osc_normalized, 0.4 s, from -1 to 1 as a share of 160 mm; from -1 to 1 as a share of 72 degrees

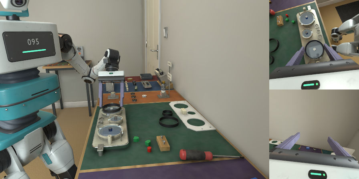R 428 -272 496, 91 41 -7, 42 -90 11, 128. L 325 222 68, 18 -48 -86, -94 -34 0, 89. Base. Camera 737 -504 395, -35 89 -29, 93 36 -3

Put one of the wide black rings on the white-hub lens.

[0.000, 0.000, 0.000, 0.000, 0.000, 0.000, -1.00, 0.000, 0.000, -0.032, 0.000, 0.000, 0.000, -0.31, 0.000, 0.000, 0.000]
